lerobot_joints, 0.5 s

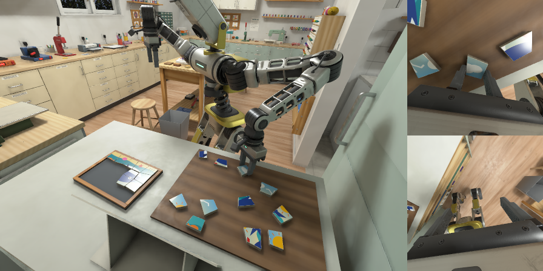R joints 135 49 -98 121 -51 98 -107, 298 -167 296, 0 0 -100, 0 -100 0, 110. L joints 64 131 -96 136 -97 60 3, 134 452 28, 0 0 -100, -5 -100 0, 40. Torso joints 401. Base. Camera 533 826 510, -40 -73 -55, -89 46 4
{"right_j1.pos": 135.5, "right_j2.pos": 48.8, "right_j3.pos": -97.6, "right_j4.pos": 120.9, "right_j5.pos": -50.6, "right_j6.pos": 97.8, "right_j7.pos": -107.2, "right_grip.pos": 100, "left_j1.pos": 63.9, "left_j2.pos": 131.4, "left_j3.pos": -95.8, "left_j4.pos": 136.5, "left_j5.pos": -96.6, "left_j6.pos": 60.2, "left_j7.pos": 3.0, "left_grip.pos": 37, "t1.pos": 400.9, "forward.pos": 0.0, "left.pos": 0.0, "turn_left.pos": 0.0}

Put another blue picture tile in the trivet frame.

{"right_j1.pos": 135.4, "right_j2.pos": 48.7, "right_j3.pos": -97.6, "right_j4.pos": 120.9, "right_j5.pos": -50.7, "right_j6.pos": 97.8, "right_j7.pos": -107.2, "right_grip.pos": 100, "left_j1.pos": 64.1, "left_j2.pos": 128.9, "left_j3.pos": -86.0, "left_j4.pos": 136.4, "left_j5.pos": -90.5, "left_j6.pos": 67.2, "left_j7.pos": -3.1, "left_grip.pos": 31, "t1.pos": 401.2, "forward.pos": 0.0, "left.pos": 0.1, "turn_left.pos": 0.0}
